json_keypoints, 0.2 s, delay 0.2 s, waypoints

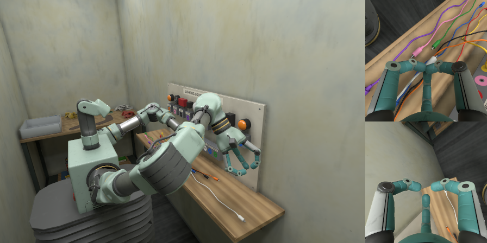R 444 -475 283, 30 -51 -81, -41 70 -59, 23, tips 0 -19 133, 17 9 133, -17 9 132. L 483 108 51, 5 59 -81, 6 80 59, 1, tips 0 7 129, 9 -4 132, -10 -3 132. Base. Camera 2 -878 640, 44 84 -31, 88 -48 -4
{"right": {"points": [408.4, -414.3, 380.5, 452.8, -489.9, 295.8, 435.3, -460.2, 270.8], "thumb": [0.0, -19.3, 132.7], "index": [16.9, 9.4, 132.7], "middle": [-16.7, 9.4, 132.4]}, "left": {"points": [477.3, 37.1, 147.8, 483.9, 116.3, 57.3, 482.6, 99.1, 44.7], "thumb": [0.0, 6.8, 128.8], "index": [8.8, -3.5, 131.8], "middle": [-9.5, -2.7, 131.8]}, "base": [0.0, 0.0, 0.000]}

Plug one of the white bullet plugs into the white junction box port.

{"right": {"points": [407.5, -414.7, 380.5, 452.8, -489.8, 295.9, 435.0, -460.1, 270.8], "thumb": [0.0, -19.5, 132.3], "index": [16.9, 10.2, 132.8], "middle": [-17.4, 10.2, 132.6]}, "left": {"points": [458.7, 37.0, 182.9, 488.3, 112.9, 94.2, 482.5, 98.2, 81.9], "thumb": [0.0, 4.7, 127.9], "index": [-0.1, -0.3, 124.1], "middle": [0.5, 0.6, 124.3]}}
